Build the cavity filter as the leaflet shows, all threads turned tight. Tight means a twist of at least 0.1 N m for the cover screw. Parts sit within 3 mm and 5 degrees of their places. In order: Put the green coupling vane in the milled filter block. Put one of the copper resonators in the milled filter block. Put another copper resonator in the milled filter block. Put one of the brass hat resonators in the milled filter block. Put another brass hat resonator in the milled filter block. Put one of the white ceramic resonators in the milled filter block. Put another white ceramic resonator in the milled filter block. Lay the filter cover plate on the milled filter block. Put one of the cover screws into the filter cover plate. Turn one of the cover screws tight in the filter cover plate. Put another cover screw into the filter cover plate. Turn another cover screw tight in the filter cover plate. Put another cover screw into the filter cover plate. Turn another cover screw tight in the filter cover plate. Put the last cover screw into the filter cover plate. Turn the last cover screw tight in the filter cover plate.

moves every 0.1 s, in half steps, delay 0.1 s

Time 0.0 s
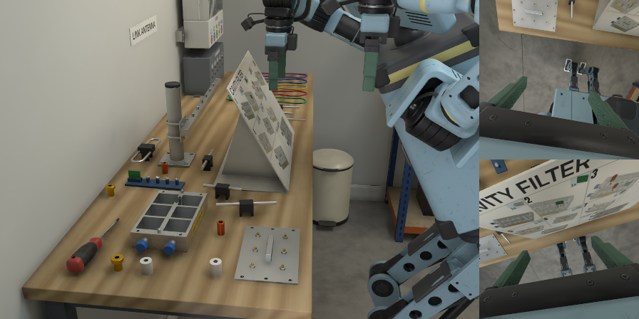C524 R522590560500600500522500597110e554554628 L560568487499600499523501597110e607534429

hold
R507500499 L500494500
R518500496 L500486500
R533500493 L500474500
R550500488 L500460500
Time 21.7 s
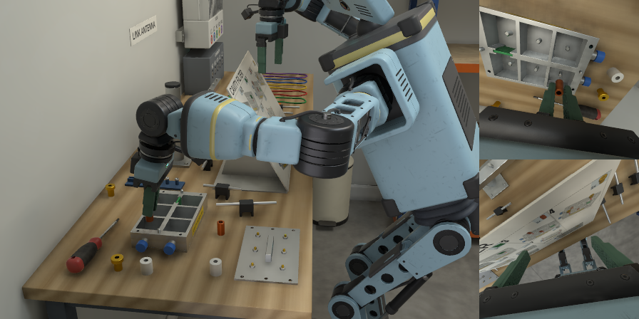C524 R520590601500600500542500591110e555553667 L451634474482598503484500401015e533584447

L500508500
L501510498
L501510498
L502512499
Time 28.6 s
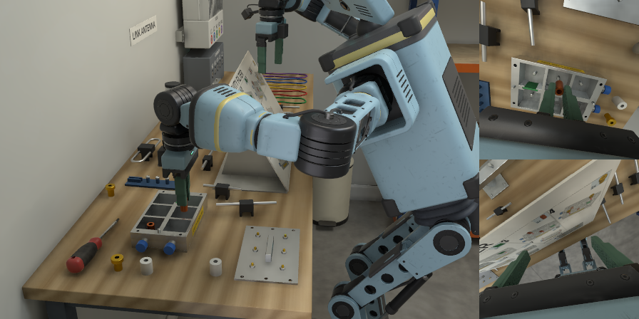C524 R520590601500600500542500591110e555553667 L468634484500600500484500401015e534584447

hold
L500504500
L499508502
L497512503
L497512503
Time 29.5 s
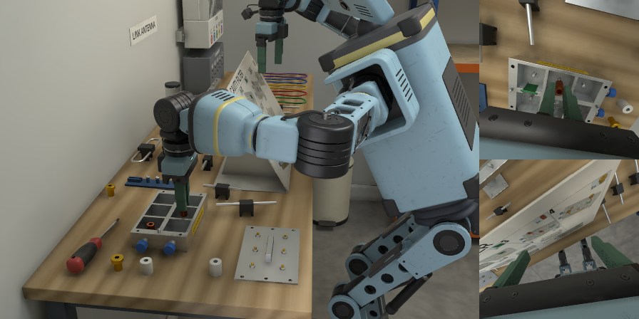C524 R520590601500600500542500591110e555553667 L467638485500600500484500401015e534584447

L500512500
L500510500
L500510500
L500512500
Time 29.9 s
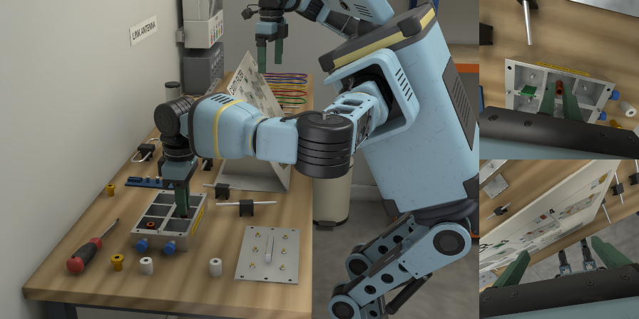C524 R520590601500600500542500591110e555553667 L467641485500600500484500401015e534585447

L500512500
L500512500
L500510500
L500508500
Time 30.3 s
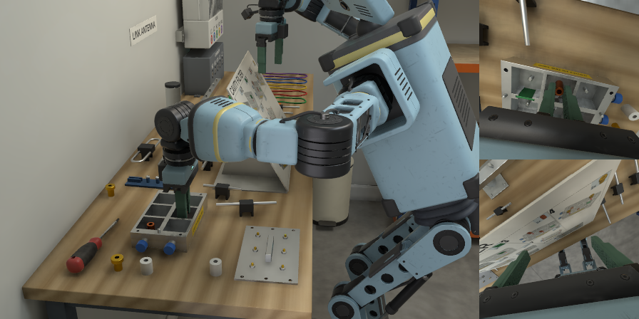C524 R520590601500600500542500591110e555553667 L468643485500600500484500401015e534585447

hold
hold
L498500499500500500510
L498500499500500500507
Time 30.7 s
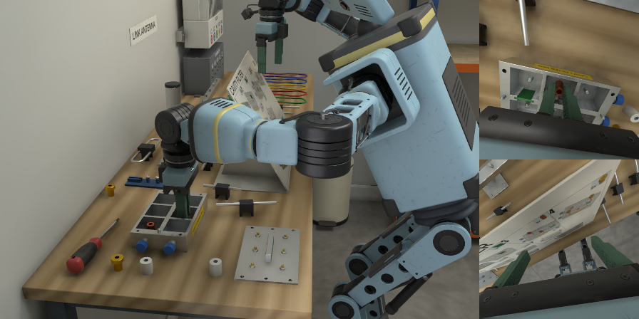C524 R520590601500600500542500591110e555553667 L467644485500600500484500401023e534585447

hold
L500488500
L499472502
L494452507500506500500
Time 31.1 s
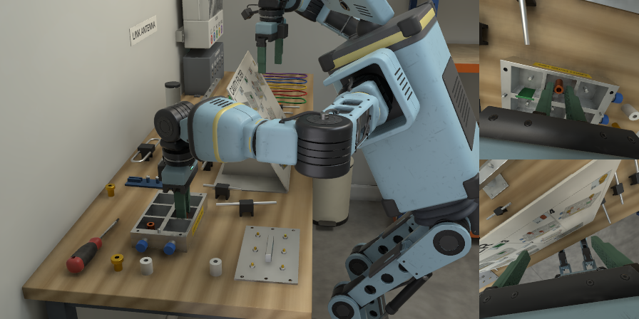C524 R520590601500600500542500591110e555553667 L467641485500600500484500401022e534584447

L486440513500518500500
L476458518497542497500
L468484524495566494525
L462502530495578494500
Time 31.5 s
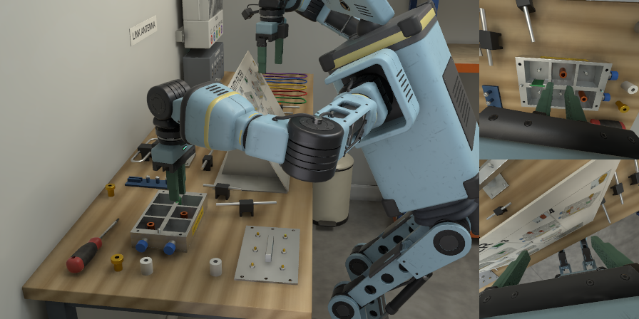C524 R520590601500600500542500591110e555553667 L462632489502600498455499411027e526589451

L459504532495578496500
L459504534495580496500e444524540
L456504535495580496500e448520543
L454504535494580498500e452516542
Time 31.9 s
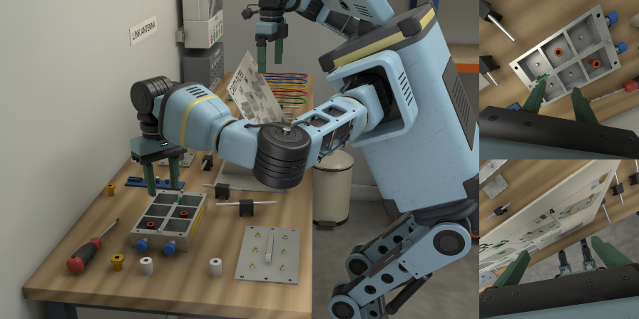C524 R520590601500600500542500591110e555553667 L453633496503600493412499452047e514595460

L455506533494580500500
L455504533493580502500
L454502535491580502500
L454504536491580502500
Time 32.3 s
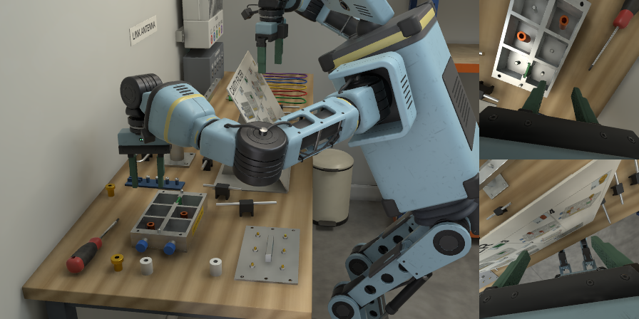C524 R520590600500600500542500591110e555553667 L443634504498599486401499511047e505597469

L454504536493580502500
L452504536494580505500
L452504536494580507500
L453502538495580509500
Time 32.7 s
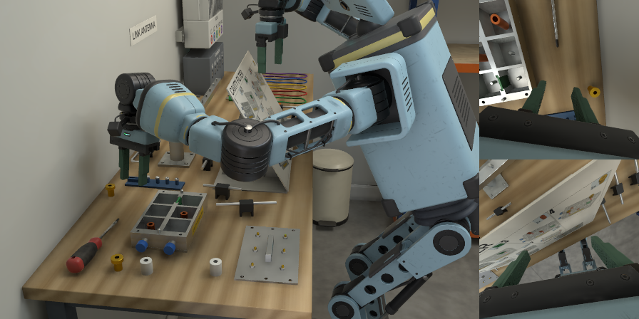C524 R520590601500600500542500591110e555553667 L433635512487598486424500565047e500598476

L453502538496580507500
L453504538496578507500
L456502535498574508500
L469500528498556508500
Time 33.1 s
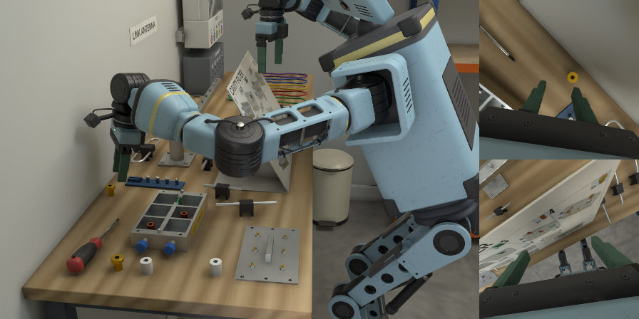C524 R520590601500600500542500591110e555553667 L423636520477597494473499596047e497599481

L480500517499536504500
L491502510499518502500
L497502503
hold
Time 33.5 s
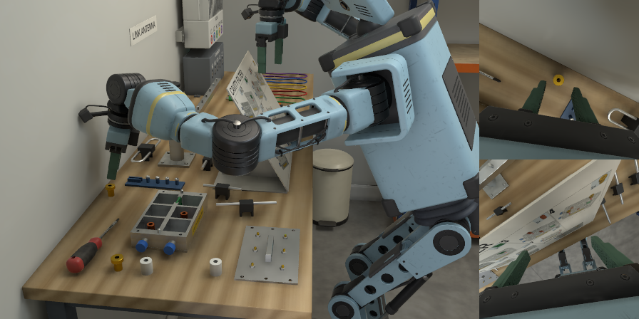C524 R520590601500600500542500591110e555553667 L420636522474597497490500599047e496599482

L500500500500500500500
hold
L500500500
L497512497
L495524496
L492532498
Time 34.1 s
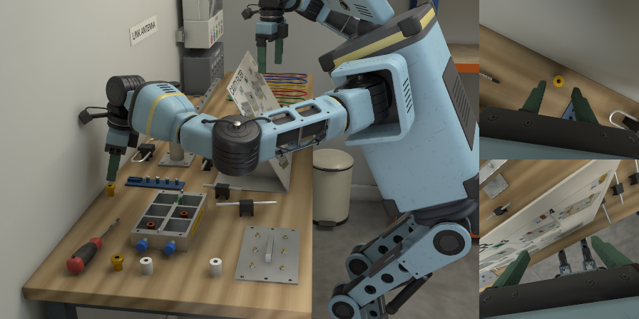C524 R520590601500600500542500591110e555553667 L420639522474597497490500599047e496600482

L492532498
L492530498
L494524498
L496512501
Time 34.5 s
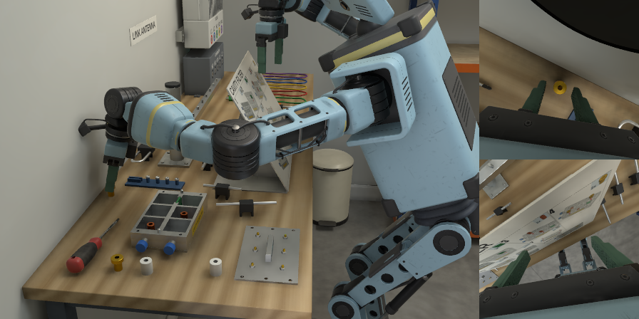C524 R520590601500600500542500591110e555553667 L418645522474597497490500599047e496602483

hold
hold
L500500500500500500460
L500500500500500500460
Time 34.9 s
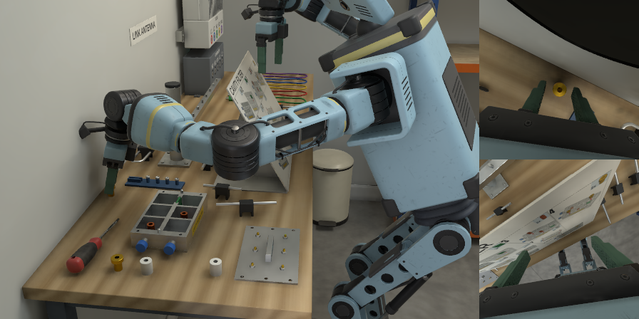C524 R520590601500600500542500591110e555553667 L418645522474597497490500599041e496602483

L500500500500500500460
hold
hold
hold
L500484500
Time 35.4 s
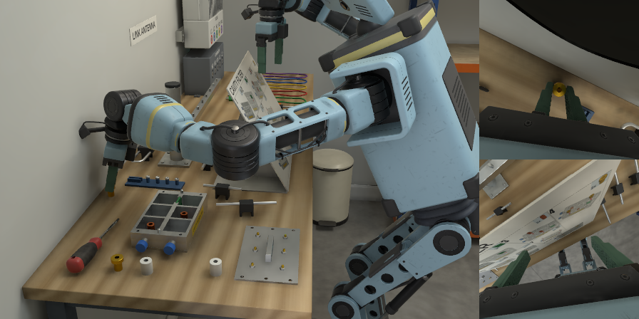C524 R520590601500600500542500591110e555553667 L418645522474597497490500599023e496602483

L502462499
L514436494500494500500
L528426483500484500500
L546446470500456500500
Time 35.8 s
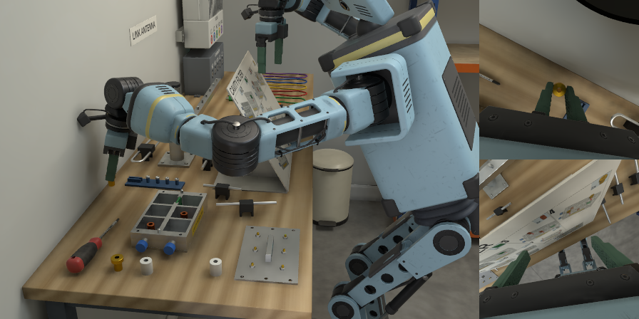C524 R520590601500600500542500591110e555553667 L421633520474597496484500599023e497598481

L563478462501428498500
L574496455499416498500
L584500450499412498500
L588502449500412500500
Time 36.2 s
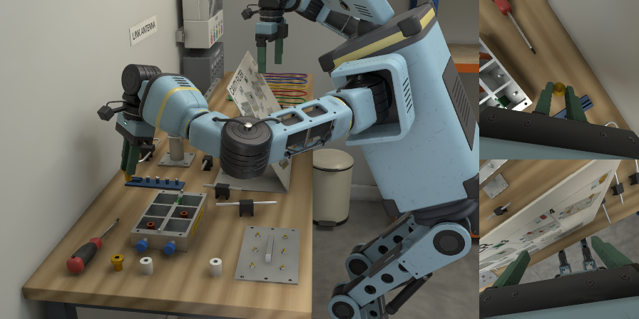C524 R520590601500600500542500591110e555553667 L436630511480596482432500573023e503597472

L587502451500414500500
L574504459500420500500e534488462
L559506469502430499500
L539516480502458499500
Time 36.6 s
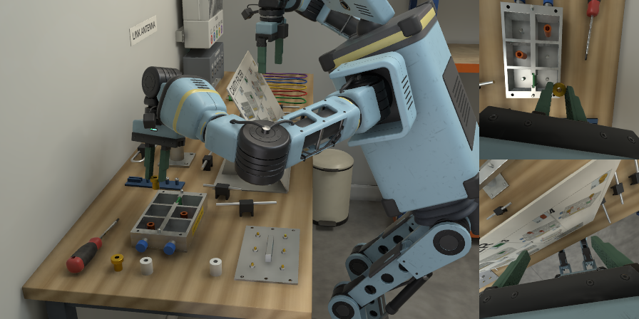C524 R520590600500600500542500591110e555552668 L453631502492596474402498522023e510595464

L522528490
L510520495
L502506499500500500500
hold
